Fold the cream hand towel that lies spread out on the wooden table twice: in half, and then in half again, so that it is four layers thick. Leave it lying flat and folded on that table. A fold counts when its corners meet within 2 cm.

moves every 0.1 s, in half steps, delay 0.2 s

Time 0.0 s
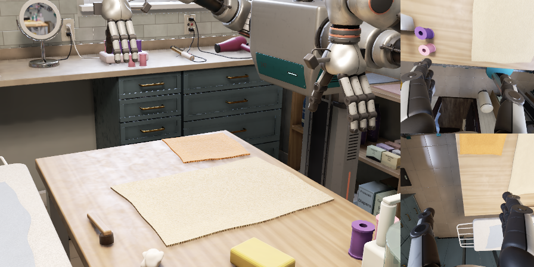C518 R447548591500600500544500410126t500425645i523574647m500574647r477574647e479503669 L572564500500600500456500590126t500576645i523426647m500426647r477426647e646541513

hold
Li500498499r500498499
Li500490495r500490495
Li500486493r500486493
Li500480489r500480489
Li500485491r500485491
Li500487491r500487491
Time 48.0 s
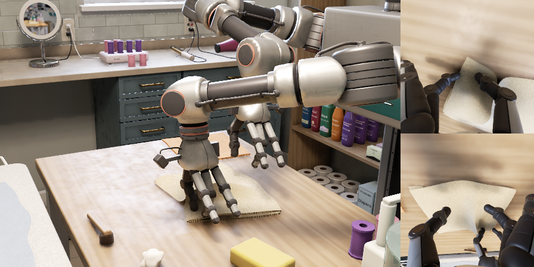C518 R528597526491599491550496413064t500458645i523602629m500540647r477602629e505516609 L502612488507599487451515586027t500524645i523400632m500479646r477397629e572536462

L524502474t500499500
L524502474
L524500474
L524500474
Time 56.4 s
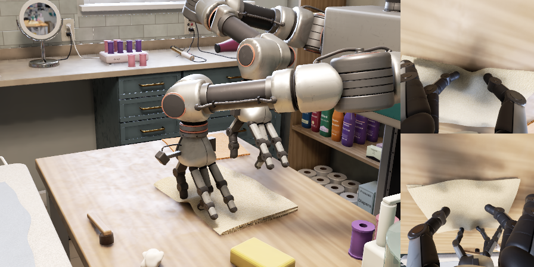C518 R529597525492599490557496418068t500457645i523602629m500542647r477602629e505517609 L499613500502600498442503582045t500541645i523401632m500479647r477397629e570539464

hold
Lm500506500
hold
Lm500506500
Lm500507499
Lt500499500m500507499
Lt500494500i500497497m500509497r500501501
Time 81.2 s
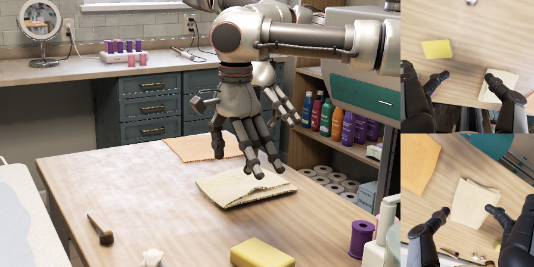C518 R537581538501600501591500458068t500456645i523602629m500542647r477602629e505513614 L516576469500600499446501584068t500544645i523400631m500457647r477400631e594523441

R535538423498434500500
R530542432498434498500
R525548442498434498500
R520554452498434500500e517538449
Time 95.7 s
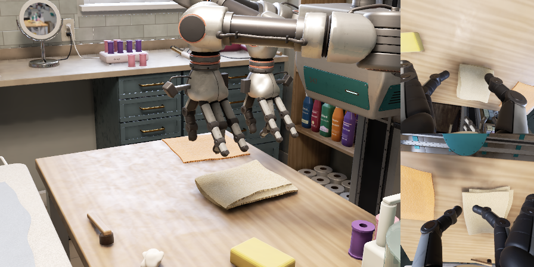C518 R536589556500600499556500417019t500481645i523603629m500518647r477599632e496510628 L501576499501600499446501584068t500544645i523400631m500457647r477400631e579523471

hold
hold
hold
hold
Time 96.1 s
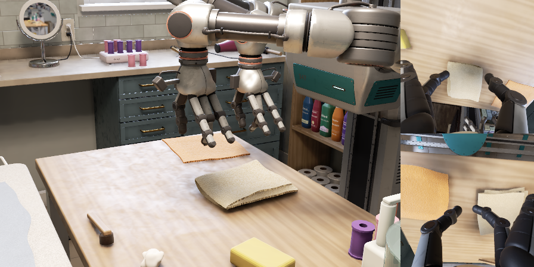C518 R533589561500600499556500417019t500481645i523603629m500518647r477599632e493510634 L498576505501600499446501584068t500544645i523400631m500457647r477400631e576523477

hold
hold
hold
hold
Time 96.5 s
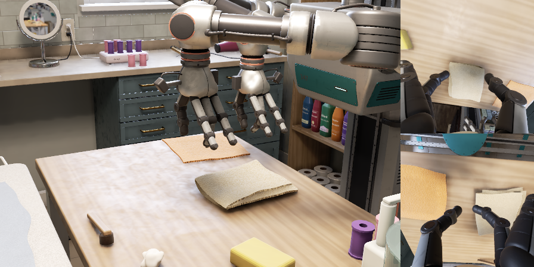C518 R534589561500600500556500417019t500481645i523603629m500518647r477599632e493510633 L499576504500600499446501584068t500544645i523400631m500457647r477400631e577523476

hold
hold
R510510497492502501500t500498500m500502500 L503504516496500498500t500497500i500498498m500503500r500498498
R525522490482506500500 L507510531492502495500t500492500m500508500
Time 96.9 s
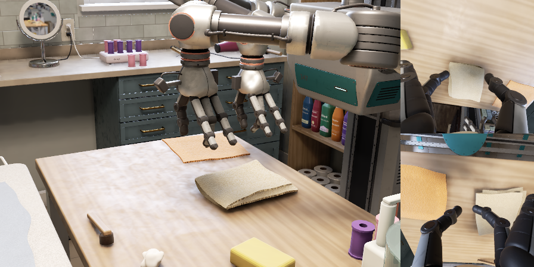C518 R534589561500600500556500417019t500481645i523603629m500518647r477599632e493510633 L499576504500600499446501584068t500544645i523400631m500457647r477400631e577523476

R535532487474508502500 L512516543491502493500t500499500m500502500
R537538485468510501500 L514522551489502493500t500491499i500499499m500513498r500499499
R537542485466510501500 L514526551487504491500t500498500i500497497m500502500r500497497
R531544487464510501500 L512528545485504491500t500495500m500505500
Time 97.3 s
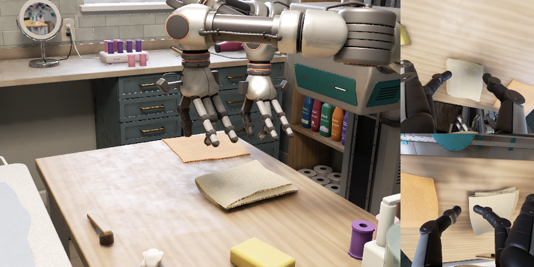C518 R540595557498598482551486415023t500479645i523603629m500519647r477599632e492514633 L501580513504600492447509584058t500539645i523401632m500463646r477400632e573522480

R525544488464510501500 L511530539485504491500t500498500m500502500
R521542490466510501500 L509532533487502491500t500487498i500499499m500520496r500499499
R513536491470510501500 L506530525491502493500t500498500i500497497m500502500r500497497
R507532493478506500500 L504528518492502495500t500494499i500497497m500507499r500497497
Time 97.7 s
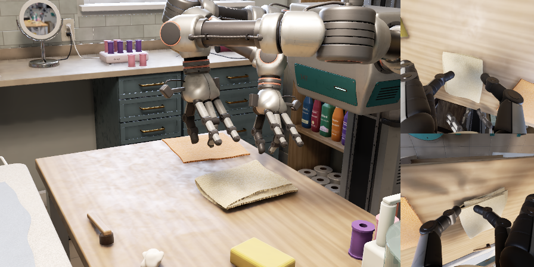C518 R546605554494590458545465418023t500479645i523603629m500520647r477599632e488529634 L504586522511598481450522584044t500534644i523401633m500472646r477401632e566522486

R503528494488504499500 L505526512t500503501m500492502
R501524494 L503522510t500502501
R500516496 L501512506m500494501
hold
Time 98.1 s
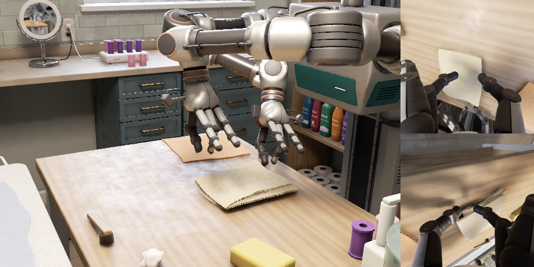C518 R547611552493586449542456421023t500479645i523603629m500520647r477599632e487540635 L505592525513597477451526583042t500531645i523402633m500472646r477402633e563525489

L500500500
hold
hold
R493502493502498502500
R485504489504498504500
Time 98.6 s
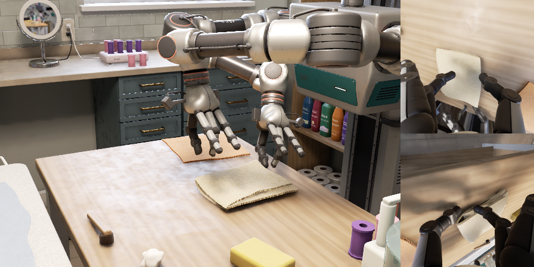C518 R547611552493586449542456421023t500479645i523603629m500520647r477599632e487541634 L505592525513597478451526583045t500532645i523402633m500469646r477402633e563525489

R481504488504500504500
R481504488
R483502490502500500500
R487502491504500502500
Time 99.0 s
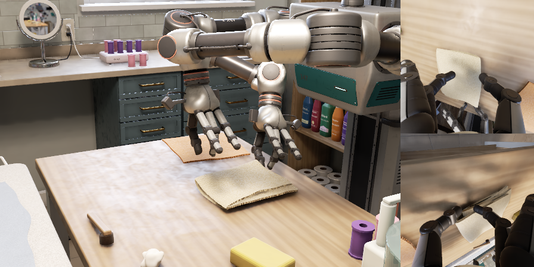C518 R544612550491586451544459420021t500480644i523603629m500520647r477599632e487539634 L505592525513597478451526583045t500532645i523402633m500469646r477402633e563525489

R493504493511500507500t500497501e512474473
R499504494517500510500e520460458
hold
R500502498504500502500t500496501
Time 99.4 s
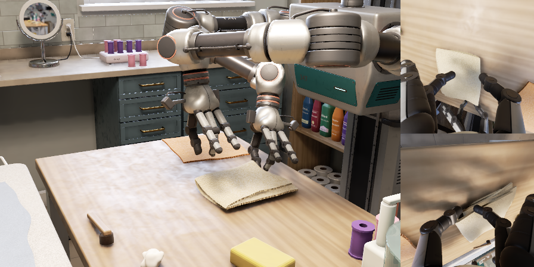C518 R542612549487590458545467417021t500481644i523603629m500519647r477599632e490534629 L505592525513597478451526583045t500532645i523402633m500469646r477402633e563525489

hold
hold
Rt500496501
R500502500504502502500
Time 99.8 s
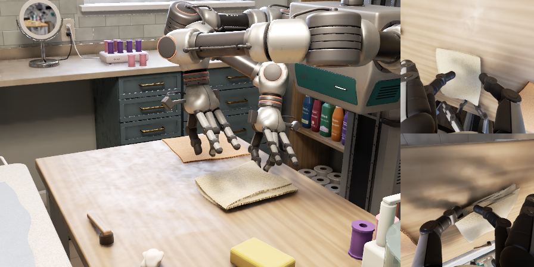C518 R542612549486590459546469416022t500480644i523603629m500520647r477599632e490533627 L505592525513597478451526583045t500532645i523402633m500469646r477402633e563525489

R500498500513504507500t500496501
R504496500515510507500t500496501
R506498499508520503500t500498500
R506500501498522498500t500501500
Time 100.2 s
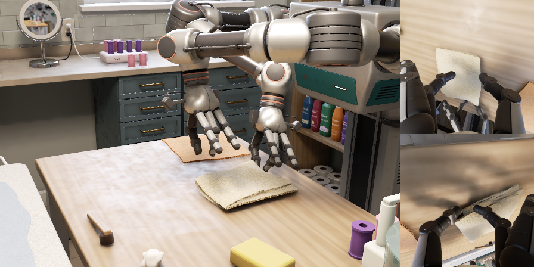C518 R542612549481592466543477413025t500477645i523603629m500520647r477599632e493529622 L505592525513597478451526583045t500532645i523402633m500469646r477402633e563525489

R502504502486512495500t500502500 L500500500
R500506504484504495500
hold
hold
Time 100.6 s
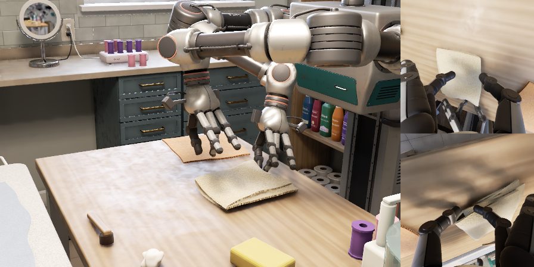C518 R543612549480591463533470410023t500479645i523603629m500520647r477599632e492533623 L505592525513597478451526583045t500532645i523402633m500469646r477402633e563525488

hold
hold
L513502511501502494500t500505500m500495500
L530502523503502486500t500511500m500489500
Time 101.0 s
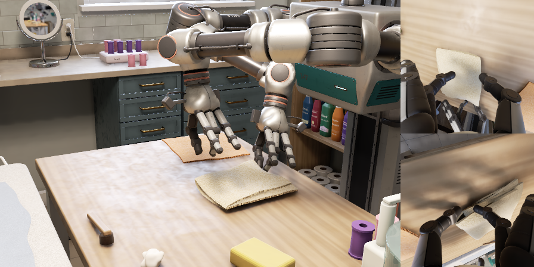C518 R543612549480591462533470410022t500480645i523603629m500520647r477599632e492533624 L505592525513597478451526583045t500532645i523402633m500469646r477402633e563525488

L545506532506504480500
R500502498t500498501 L555510539506506474500
R500498498504500500500 L559514539507506470500
R498496496510500503500 L557518537507506468500e487510515
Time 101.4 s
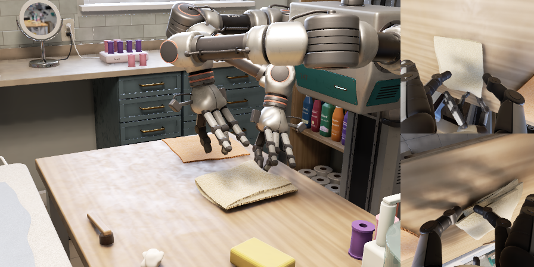C518 R543612549480591462533470410022t500480645i523603629m500520647r477599632e492533624 L514594532526595480458529586064t500542645i523402633m500460647r477402633e562527490

R497494494514500505500e518470476 L549522532507506468500m500499500e484500521
R498494496515498507500 L544524526507506468500e484502521
R498498498517500508500t500500499 L534524519506504474500e486504517
R498502498516500505500 L525524512506502480500e489508513
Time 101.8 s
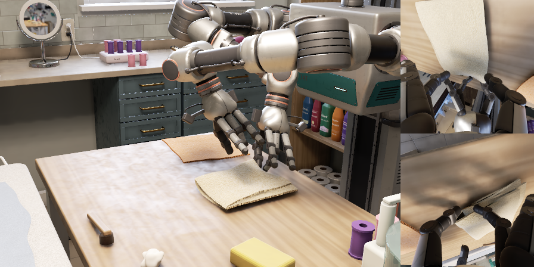C518 R542611549477593471534480408023t500478645i523603629m500520647r477599632e495528619 L526598539546587483470534589067t500543645i523402633m500459646r477402633e558528494

R500502498512500503500 L519522508503502488500e493516505
R502504498508500503500 L516522505e498514500
R502504500 L510522503
L502520502
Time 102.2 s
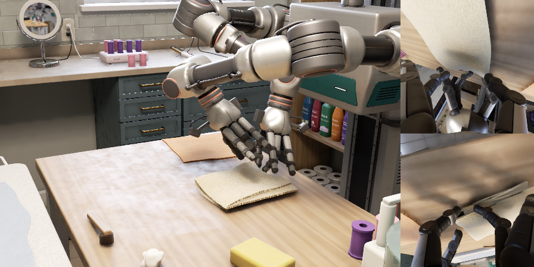C518 R542612548474594480535489407023t500479645i523603629m500520647r477599632e499525615 L531603541554583484474534590067t500543645i523402633m500458646r477402633e557531495

L498518502
L498516500
L500512500
L500508500
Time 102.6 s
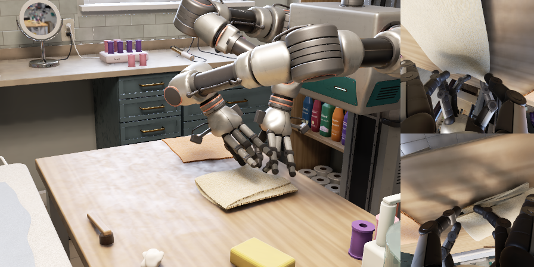C518 R542612548474594480535490407023t500479645i523603629m500520646r477599632e499525614 L531607541554583484474534590067t500543645i523402633m500458646r477402633e556533495

hold
hold
hold
R500502498506500503500
R500502498512500505500
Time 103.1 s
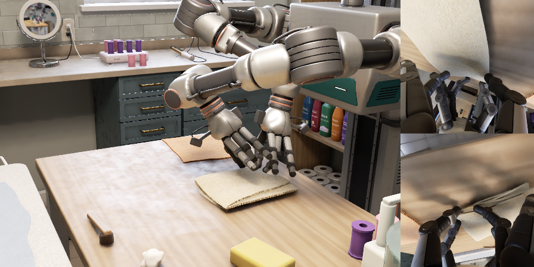C518 R542612548474594480535490407023t500479645i523603629m500520646r477599632e499525614 L531608541554583484474534590067t500543645i523402633m500458646r477402633e556534495

R500502498
R500502500504500500500
Rm500500501
hold
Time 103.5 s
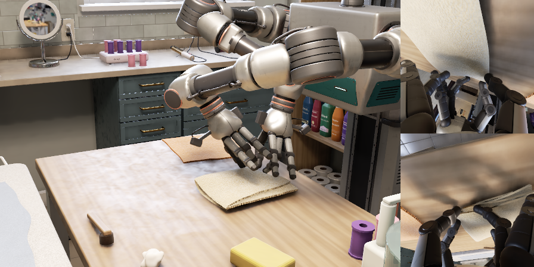C518 R542612548472595485535495406023t500479645i523603629m500519646r477599632e501525612 L532608541554583484474534590067t500543645i523402633m500458646r477402633e556534495

hold
R500506500
R498510500502500500500
R498508504
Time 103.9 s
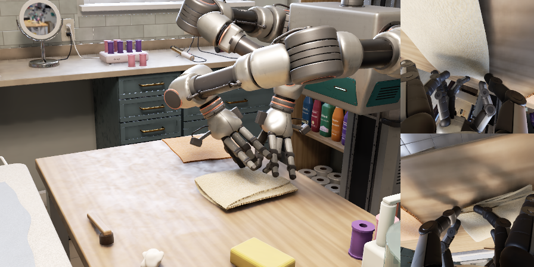C518 R542612548472595485535495406023t500479645i523603629m500519647r477599632e501525612 L531608541554583484474534590067t500543645i523402633m500458646r477402633e556534495

R497506508
R497506512
R497506516
R496506520
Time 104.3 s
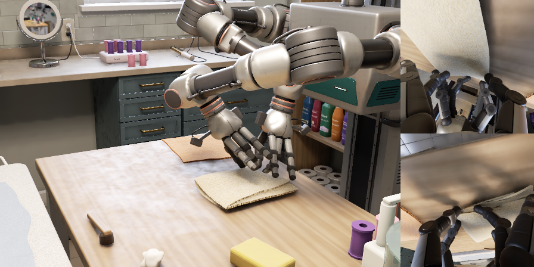C518 R542613549472595485535495406025t500479645i523603629m500521647r477599632e500525612 L531608541554583484474534590067t500543645i523402633m500458646r477402633e556534495

R496508520m500496499
R496508518
R497506516m500494499
R497506510m500494499
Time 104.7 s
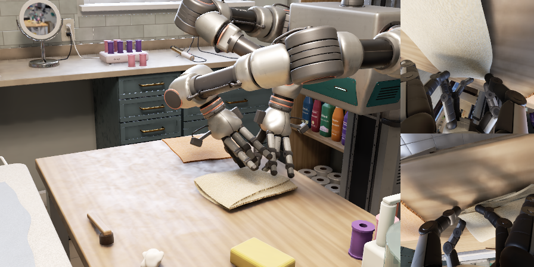C518 R542613553472595485535495406026t500479645i523603629m500523647r477599632e499525615 L531608541554583484474534590068t500544645i523402633m500458646r477402633e556534495

Rm500494499
Rm500494499
Rm500494499
Rm500494499
hold
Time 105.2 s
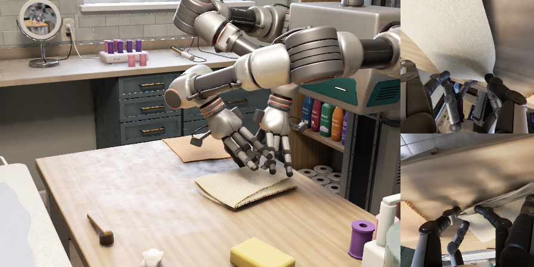C518 R541613554472595485535495406024t500479645i523603629m500520646r477599632e498524615 L531608541554583484474534590068t500544645i523402633m500458646r477402633e556534495

R502500502m500494500 L500492500
R504492502 L498484502
R514484499502504502500m500496500 L496480502502502500500
R525480494504508502500m500498500 L496478502502506502500
R533484491504510500500m500501500 L496480500506516503500
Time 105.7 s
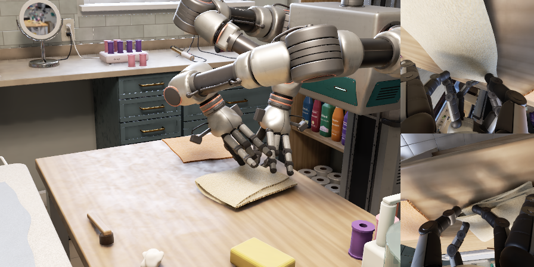C518 R543611554472595486534496406019t500479645i523603629m500515646r477599632e499523614 L531605542554583484475534591068t500544645i523402633m500458646r477402633e557532495

R539490487506514501500m500504500 L494486497512524503500
R539496485506516501500 L494492497516528505500
R540500479506516501500 L496496498516530505500
R538506479506516503500m500502500 L498500498514532503500
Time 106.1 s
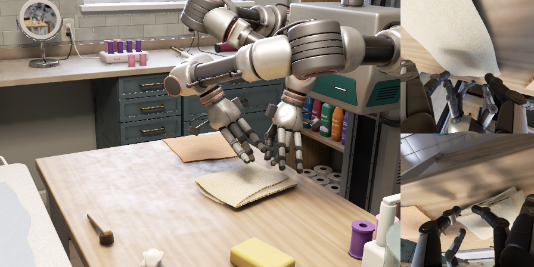C518 R551608551470595493524500403021t500479645i523603629m500518646r477599632e506522606 L530602541548586483489526596068t500544645i523402633m500458646r477402633e558530494

R534510479504516502500e540508459 L500500498514530503500
R526512478504512500500e535504467 L502502498514526505500
R516514479504508500500e524512476 L502504500512522505500
R509512485e513514485 L502504500510518503500
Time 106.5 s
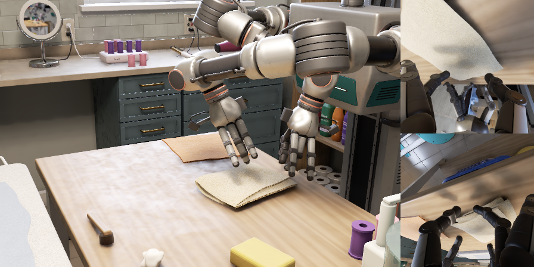C518 R558610547468595500513504401023t500479645i523603629m500519646r477599632e514524597 L529602541541589482510515598068t500544645i523402633m500458646r477402633e559530492

R503510488500502500500e509508491 L502504500506514501500
L502502502504508500500
R500502498
hold
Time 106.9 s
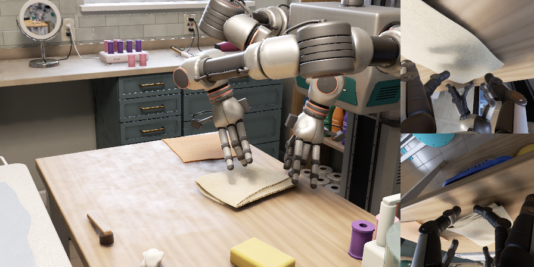C518 R559612544468595502511506401023t500479645i523603629m500519646r477599632e517526595 L530603541538591482521510597068t500544645i523402633m500458646r477402633e560530490

hold
L514502503
R500500502 L527504508
R500502502 L533508509
R498502502 L533514509
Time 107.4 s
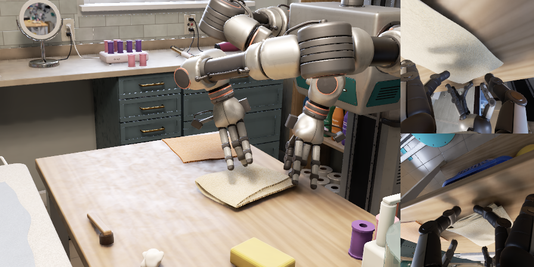C518 R559612544468595502511505401023t500479645i523603629m500519646r477599632e517526595 L532603542538591482521510597068t500544645i523402633m500458646r477402633e561530489

R496502502 L524522506502500500500
R496502502 L512524505
R496504500 L504518502502500498500
L496512500
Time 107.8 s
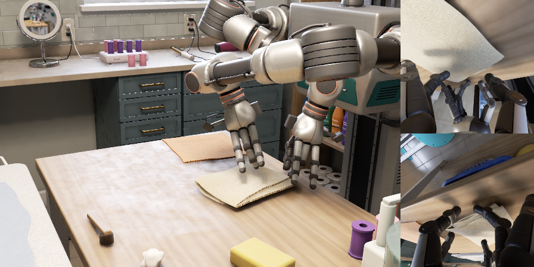C518 R559613544468595501511505401023t500479645i523603629m500519646r477599632e516526595 L538607543538591483521510597068t500544645i523402633m500458646r477402633e562533488

R498500500 L490506495
R498500500 L490504495
R498502500 L492506495
R498502500 L496510498
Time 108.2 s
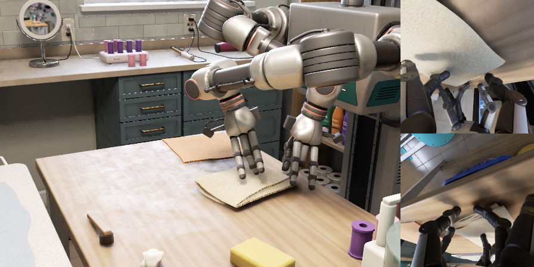C518 R558613544468595502511505401023t500479645i523603629m500519646r477599632e516526595 L537609543538591484521509597068t500544645i523402633m500458646r477402633e562534488

R496500500 L500510500
R494500497 L500510500
R492498495 L500506500
R490498495
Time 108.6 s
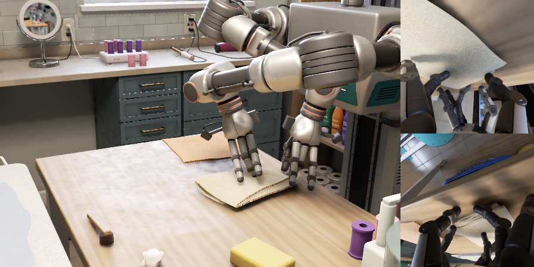C518 R557613544468595502511505401023t500479645i523603629m500519646r477599632e515526596 L536611543538591484521509597068t500544645i523402633m500458646r477402633e562535488

R487494493
R485492493
R485492493
R487492493
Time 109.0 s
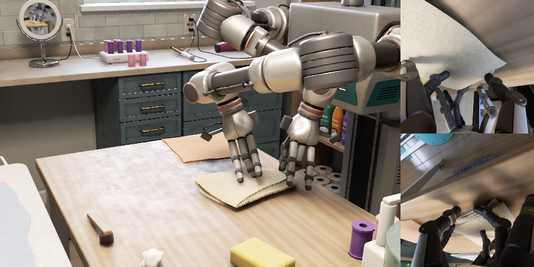C518 R555612543468595502511505401023t500479645i523603629m500519646r477599632e515526597 L536611543538591483521509597068t500543645i523402633m500458646r477402633e562535488

R489494493
R489498493 Lt500501500
R492504495m500501501
R496510498 Lm500501501
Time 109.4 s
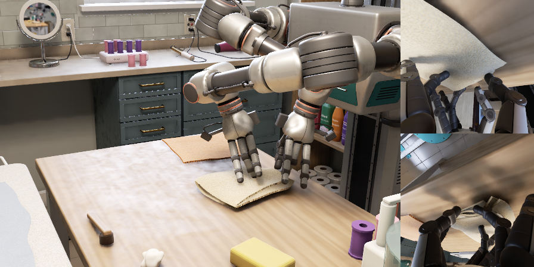C518 R552611542468595502511505401022t500479645i523603629m500519646r477599632e514525597 L536611543538591483521509597068t500543645i523402633m500457646r477402633e562535488

R500510500
R500508500m500503501r500504496
hold
Lm500502500
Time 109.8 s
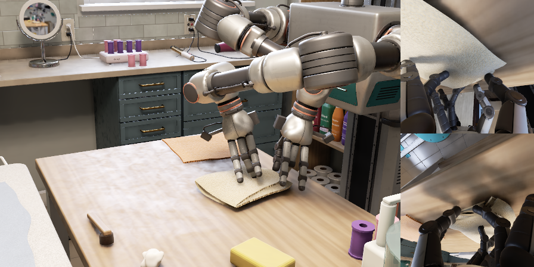C518 R552612541468595501511505401022t500479645i523603629m500518646r477599632e514526597 L536611543538591483521509597069t500543645i523402633m500457647r477402633e562535488

hold
Rm500504501
hold
R500496498 Lt500501500m500502500
R498492498
R496492496 Lm500503500
R493494493m500504501
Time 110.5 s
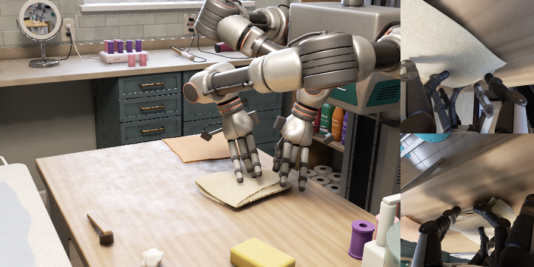C518 R552612541468595501511505401022t500479645i523603629m500519647r477599632e514526597 L536611543538591483521509597069t500544645i523402633m500457647r477402633e562535488

R493498491
R493502493
R494506495
R496508498
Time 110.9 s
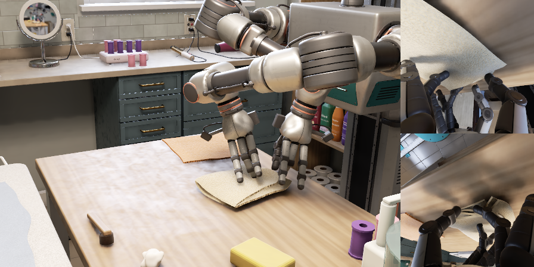C518 R551611540468595502511505401022t500479645i523603629m500519647r477599632e514526597 L536611543538591483521509597069t500544645i523402633m500457647r477402633e562535488

R500510498
R500508498 Lt500501500m500504500
R498506500m500505501
hold
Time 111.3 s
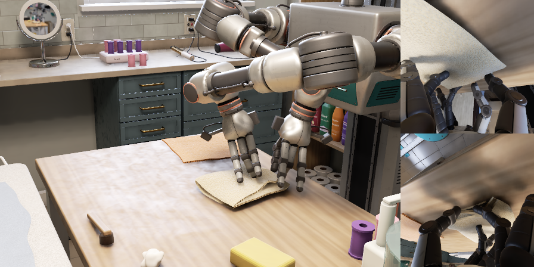C518 R550613540468595501511505401022t500479645i523603629m500519647r477599632e514527597 L536611543538591483521509597069t500544645i523402633m500457647r477402633e562535488

hold
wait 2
R500502498
R500502496 Lm500504500
R503502494
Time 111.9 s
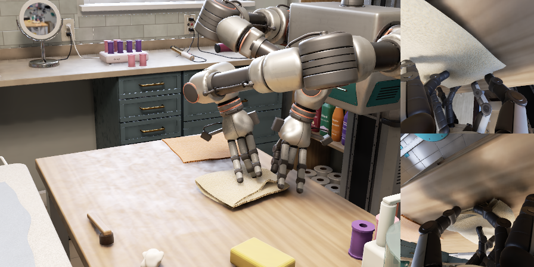C518 R550613540468595501511505401023t500479645i523603629m500520647r477599632e514527597 L536611543538591483521509597069t500544645i523402633m500457647r477402633e562535488

R505502490
R507502489 Lm500505500
R507502489
R507500487
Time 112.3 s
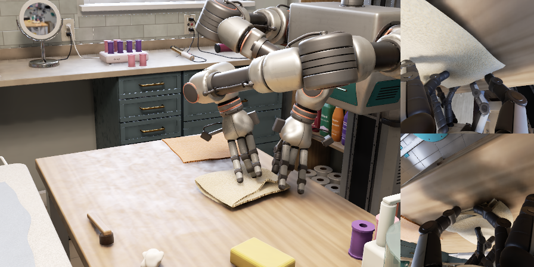C518 R551613538468595501511505401023t500479645i523603629m500519646r477599632e515528596 L536611543538591483521509597069t500544645i523402633m500457647r477402633e562535488

R507500489
R507502491
hold
hold
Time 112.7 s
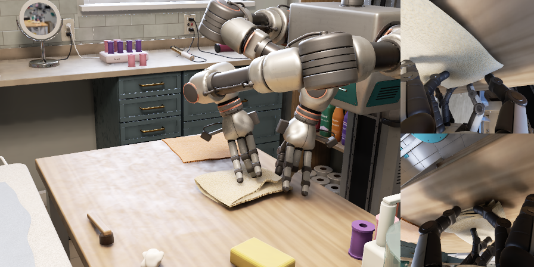C518 R553613536468595502511505401023t500479645i523603629m500520646r477599632e517528594 L536611543538591483521509597069t500544645i523402633m500458647r477402633e562535488

Lm500505500
hold
R498500498498500500500
R496500500494496499500 L500504500
R496502502490490499500 L500506500502498500500
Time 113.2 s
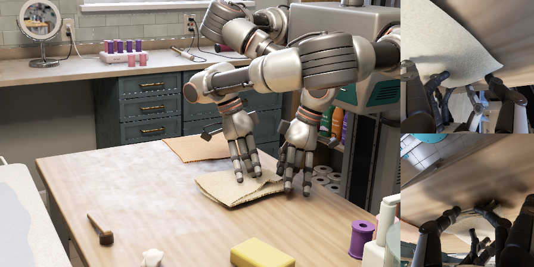C518 R553613535468595501511505401024t500479645i523603629m500520647r477599632e517528594 L536611543538591483521509597069t500544645i523402633m500458647r477402633e562535488

R496502502488482497500
R494500499490476497500m500502501e480488520 L502506500t500499500
R494498499494474499500 Le500500500
R494496497494472499500m500501501
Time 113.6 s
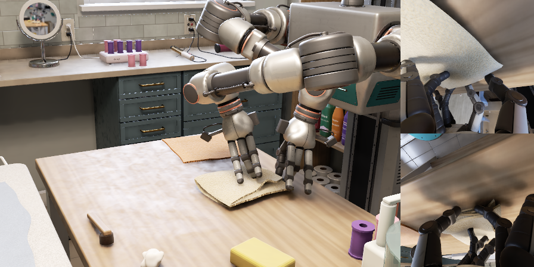C518 R552613536470595491521498402025t500479645i523603629m500521647r477599632e513527598 L536611543538591483520509597069t500544645i523402633m500458647r477402633e562536488

R494494497496470498500
R494494499496468498500m500500501 L500506500504500498500
R492492497496468498500m500499500
R492494497496470498500t500500501m500499499 L502504500
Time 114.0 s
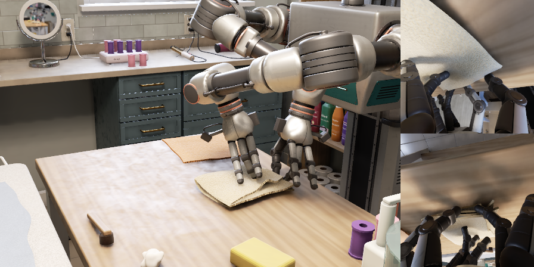C518 R552612535474595481542494410025t500479644i523603629m500522648r477599632e509525602 L536612543538591483521509597068t500543645i523402633m500458646r477402633e562535488

R492496497496470498500m500498499 Lt500501500
R492500499496470496500
R494504499498480498500
R496510500498494498500
